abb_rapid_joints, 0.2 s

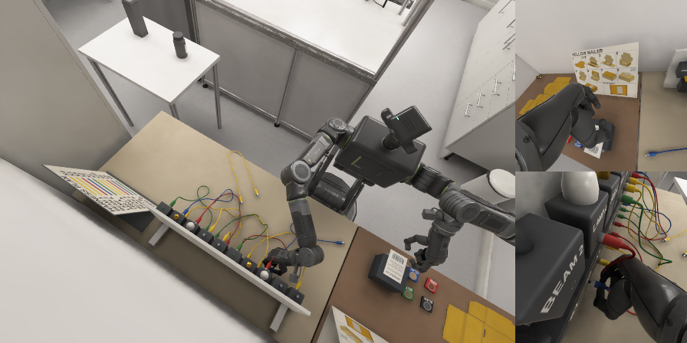R joints 109 11 -107 57 -110 89 -33, 710 -157 41, 42 13 -90, -2 -99 -15, 1, tips 17 34 106, 18 56 109, 6 45 62, -10 43 56, -22 42 51. L joints 147 44 -92 108 -88 100 -79, 470 178 321, 16 -23 -96, -82 -58 0, 12, tips 17 -28 107, 17 -66 108, 6 -43 74, -10 -40 66, -21 -39 59. Torso joints 172. Base. Camera 849 -255 1105, -42 -16 -89, -51 85 9
T_ROB_R: MoveAbsJ [108.9,11.4,-107.3,57.1,-110.0,88.9,-32.7], vmax, fine, tool0;
T_ROB_R: g_MoveTo 1.2;
T_ROB_R: Set_thumb [16.8,34.4,106.3];
T_ROB_R: Set_index [18.4,56.4,108.6];
T_ROB_R: Set_middle [6.4,44.8,62.5];
T_ROB_R: Set_ring [-9.8,42.6,55.7];
T_ROB_R: Set_little [-22.0,41.6,51.0];
T_ROB_L: MoveAbsJ [147.0,43.9,-92.1,108.0,-88.0,100.0,-79.1], vmax, fine, tool0;
T_ROB_L: g_MoveTo 11.8;
T_ROB_L: Set_thumb [17.1,-28.0,106.6];
T_ROB_L: Set_index [17.3,-66.3,107.6];
T_ROB_L: Set_middle [6.5,-43.2,73.7];
T_ROB_L: Set_ring [-9.9,-40.3,65.7];
T_ROB_L: Set_little [-21.1,-39.4,59.3];
Set_torso [172.3];
Set_base [0.0,0.0,0.0];

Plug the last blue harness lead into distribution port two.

T_ROB_R: MoveAbsJ [108.6,10.5,-107.3,54.8,-110.0,88.3,-33.9], vmax, fine, tool0;
T_ROB_R: g_MoveTo 0.0;
T_ROB_R: Set_thumb [20.5,54.2,94.3];
T_ROB_R: Set_index [23.4,36.4,94.4];
T_ROB_R: Set_middle [6.4,44.8,62.4];
T_ROB_R: Set_ring [-9.9,42.4,55.8];
T_ROB_R: Set_little [-21.3,40.8,51.8];
T_ROB_L: MoveAbsJ [146.9,43.8,-92.2,107.9,-88.1,100.0,-79.1], vmax, fine, tool0;
T_ROB_L: g_MoveTo 12.4;
T_ROB_L: Set_thumb [17.1,-27.9,106.6];
T_ROB_L: Set_index [17.0,-66.2,108.0];
T_ROB_L: Set_middle [6.5,-44.1,73.2];
T_ROB_L: Set_ring [-10.0,-39.6,65.1];
T_ROB_L: Set_little [-21.5,-39.3,58.5];
Set_base [0.1,0.0,0.0];
